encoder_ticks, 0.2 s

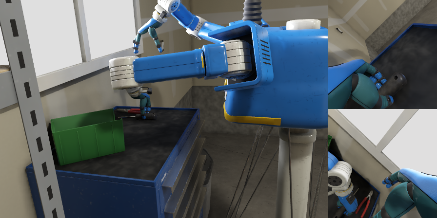R joints 85 61 -43 121 -103 104 -107, 498 -112 319, 0 0 -100, 100 0 0, 96, tips 15 -12 123, 21 106 124, 4 106 125. L joints 81 35 -85 90 102 -40 -24, 527 -86 22, 0 0 -100, -6 100 0, 25, tips 15 -26 124, 22 -67 125, 4 -66 125. Torso joints 688. Camera -3 1090 461, 33 -89 -31, -94 -33 -7
3021,2745,1553,3429,874,3226,832,96,15,-12,123,21,106,124,4,106,125,2970,2451,1076,3069,3207,1588,1774,25,15,-26,124,22,-67,125,4,-66,125,688

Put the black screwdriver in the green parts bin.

3021,2745,1553,3429,874,3226,832,96,15,-12,123,21,106,124,4,106,125,2972,2452,1077,3071,3207,1586,1776,10,19,-61,110,20,-42,116,4,-53,120,688
